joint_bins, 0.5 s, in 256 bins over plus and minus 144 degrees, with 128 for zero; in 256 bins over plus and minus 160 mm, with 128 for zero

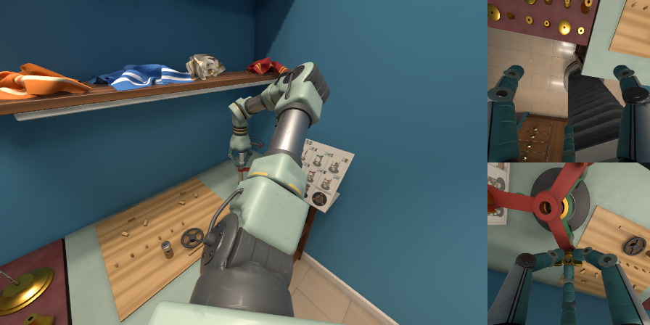R joints 35 127 -73 87 -76 75 75, 112 -721 224, 0 0 -100, 75 67 0, 15, tips 0 -16 146, 13 7 145, -14 8 146. L joints 111 9 -89 90 -108 116 -46, 451 -29 325, 0 0 -100, 0 -100 0, 142, tips 0 82 147, 71 -41 147, -71 -41 147. Torso joints 379. Base. Head -84 32. Camera 33 -92 635, 9 -84 -53, -99 -10 0

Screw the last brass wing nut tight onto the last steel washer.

123 129 128 128 133 124 180 1 128 128 128 128 128 128 128 128 128 128 128 128 128 128 128 128 255 128 128 128 128 128 128 128 128 128 128 128 128 128 128 128
